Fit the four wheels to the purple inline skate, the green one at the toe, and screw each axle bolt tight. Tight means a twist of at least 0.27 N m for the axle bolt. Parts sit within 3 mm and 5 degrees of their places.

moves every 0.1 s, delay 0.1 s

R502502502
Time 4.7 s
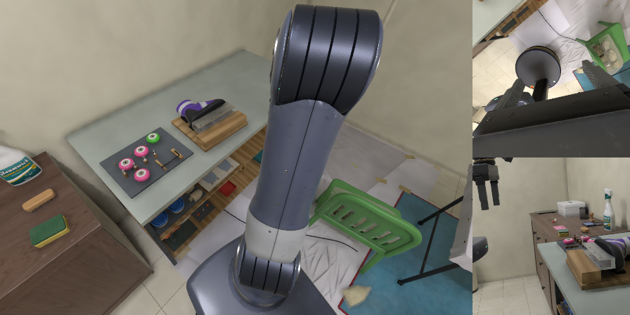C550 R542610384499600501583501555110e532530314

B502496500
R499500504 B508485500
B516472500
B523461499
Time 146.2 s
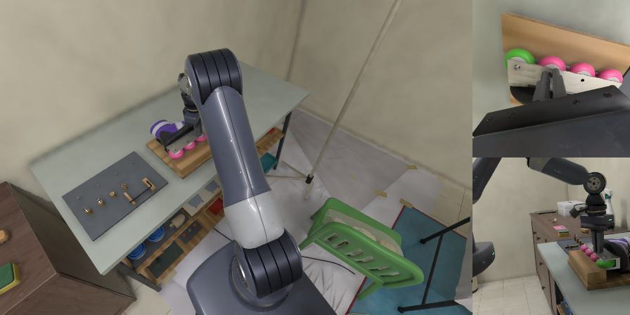C551 R461658412500600500457500410009e493559350

R500501502500552500500
R499501502500532500500
R499502502500512500500
hold
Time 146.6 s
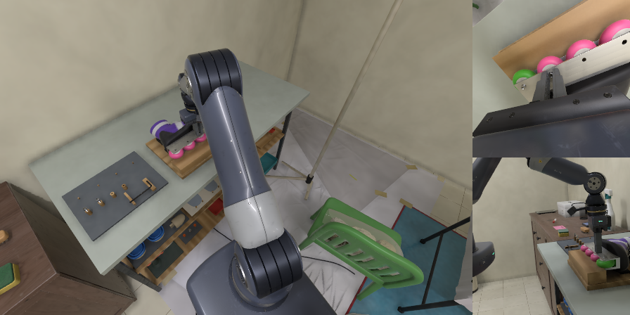C551 R461658412500600500419500441009e492559350

R500502502500501500500
hold
hold
R500502502500500500515
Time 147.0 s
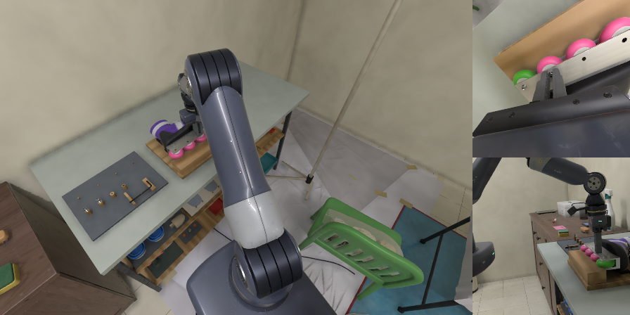C551 R461658412500600500419500442009e492559350

R500502502500500500511
hold
hold
hold
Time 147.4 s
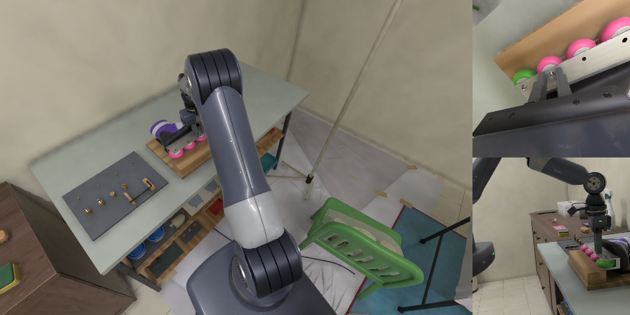C551 R461658412500600500419500442020e493559350

hold
R497491500500499500500
R494482497500496500500
R485478489500490500503
R476481480499485500500
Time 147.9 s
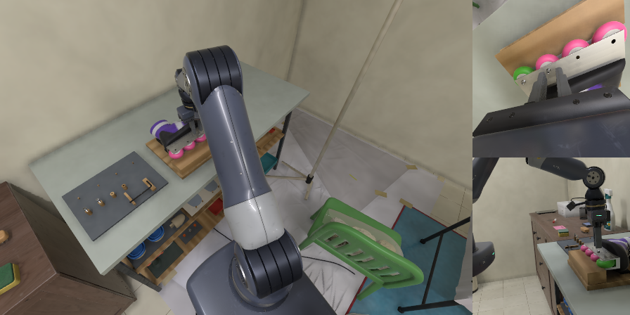C551 R457651409500600501423500436020e492556346

R470487475499483500500
R468494473499482500500
R467499472500482500497
R466501472500482500500
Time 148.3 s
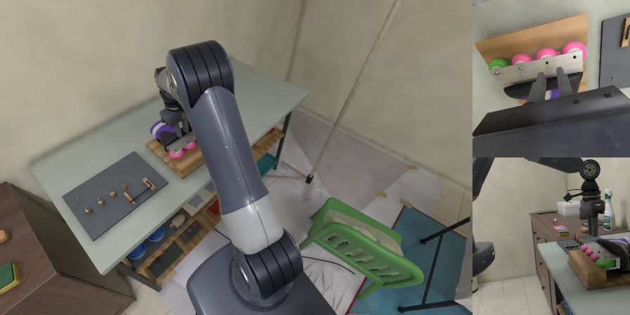C551 R444647397500600501443501418020e487551338

R466502472499482500500
R466502472499482500500
R466502471500481500500
R467504472500482500500
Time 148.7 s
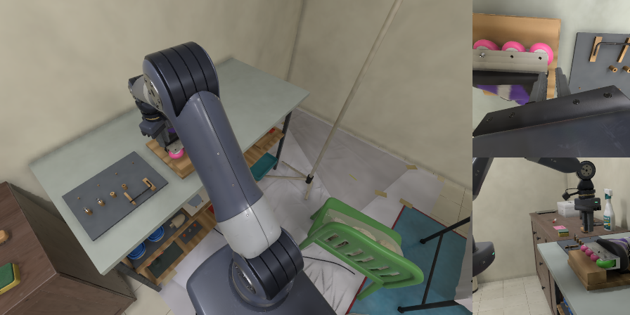C551 R429647384500600501467501405018e480550332

R467507472499482500500
R468509472499482500500
R467511472499482501500
R468512472499482501500
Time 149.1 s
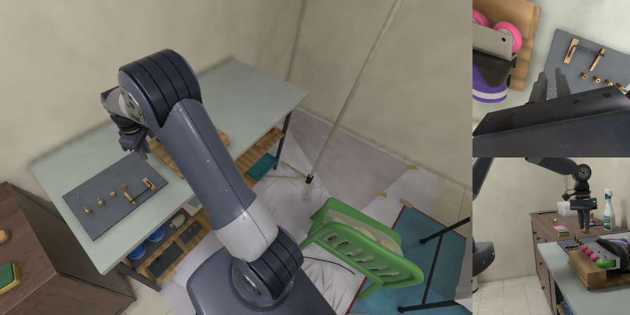C551 R415650371500600500494501400018e473551327

R467512472500481500500
R468512473500482500500
R468511473499482500500
R467512472499482500500
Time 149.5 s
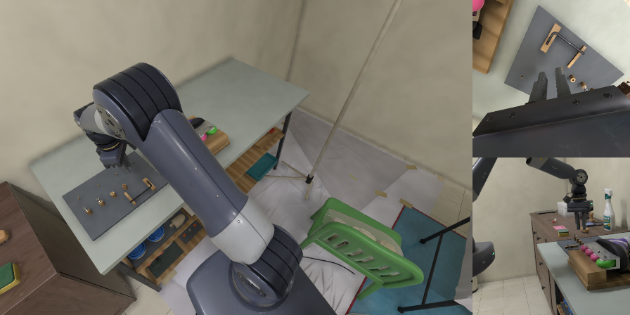C551 R402654358500600500521500402018e465554323

R467512472500482500500
R468512472500482501500
R468513473499482501500
R471514475499483500500
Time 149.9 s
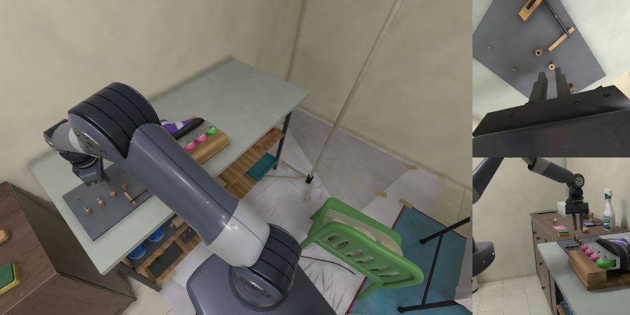C551 R387659345500600500547500412018e457560318

R479516482500487500500
R488517490500492500500
R496512497
R499505500
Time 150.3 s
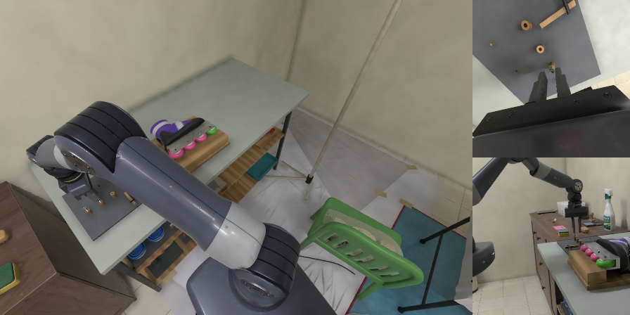C551 R381665340501600500558500419018e451565316

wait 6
R501502501
hold
hold
hold
R501506502
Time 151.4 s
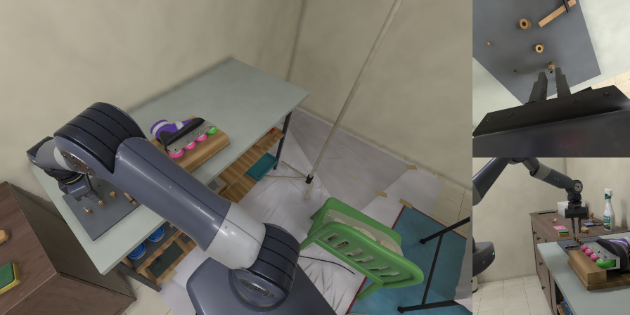C551 R381665340500600500558500419018e451565316

R501510502
R501511501
R500508501
R500506501
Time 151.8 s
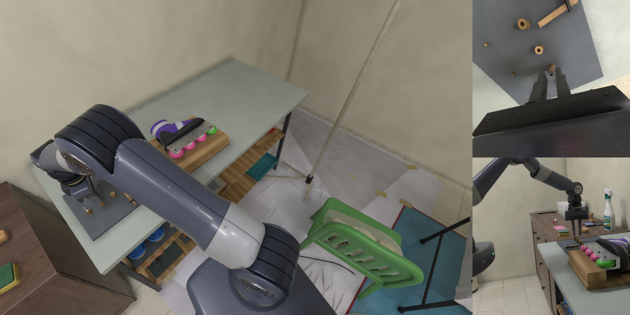C551 R381668340500600500558500419018e450566316

hold
hold
R501501501500500500482
hold
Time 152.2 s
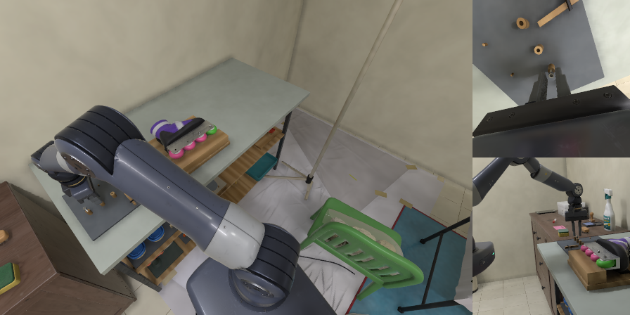C551 R381668340500600501558500419013e450566316

hold
hold
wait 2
R501491502499496500500
R501479502499493500500
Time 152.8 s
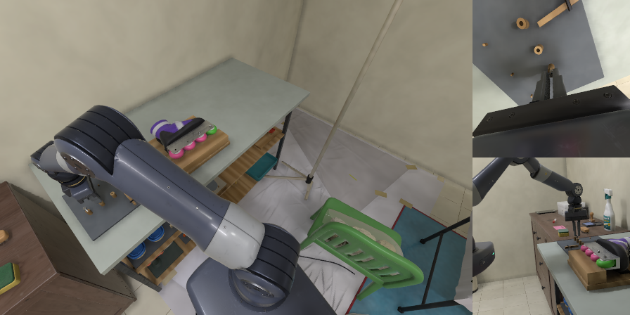C551 R381668339500600500559500419009e451566316

R504471504500488500500
R508471508500483500500
R516478515500481500500
R524488522499481500500
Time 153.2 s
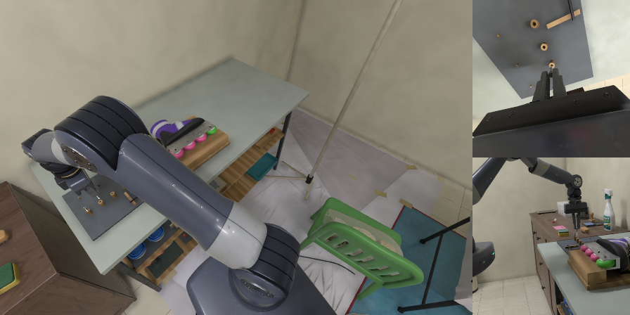C551 R383655342500600501574501433009e457559316

R528494525499481499500
R528496525500481499500
R528496526500481500500
R528497526500481500500
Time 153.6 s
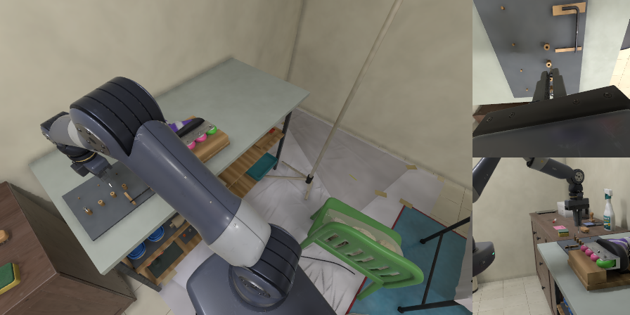C551 R395652352500600500590500456009e464554320

R528497526500481499500
R528497525500481499500
R528497525500481499500
R528497525500481499500
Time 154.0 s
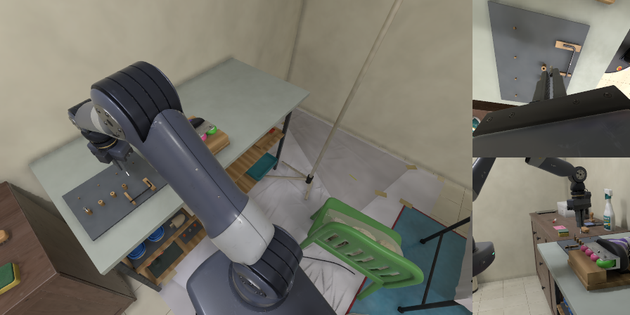C551 R407650362500600500599500483009e470551324

R528497526500481500500
R528497526499481500500
R528497526499481499500
R528497526500481499500
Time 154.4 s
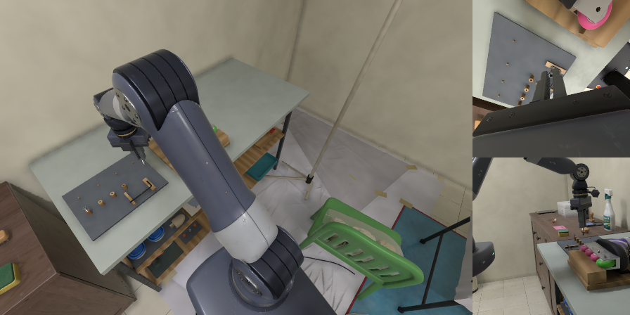C551 R419648373500600500599500512009e477549328

R527497525500481500500
R528497525500481500500
R528497526500481499500
R527498526500481499500
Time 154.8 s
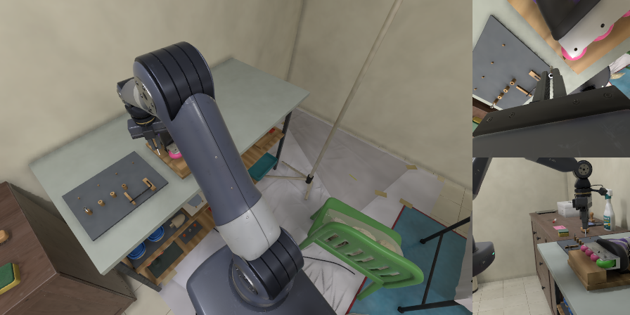C551 R431645383500600500592500539009e482549332

R527499526500480500500
R528500526500480500500
R528501525500481499500
R527502525500482499500
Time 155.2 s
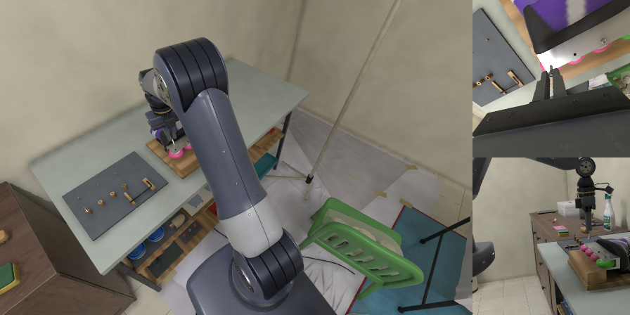C551 R442644394500600500577500564009e488549337

R521508520500485500500
R514513514500490500500
R507510507500495499500
R502504503
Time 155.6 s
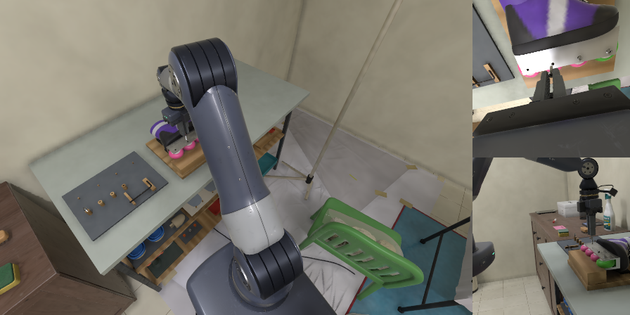C551 R450647401500600500563500578009e490551340

hold
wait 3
R499502502
hold
hold
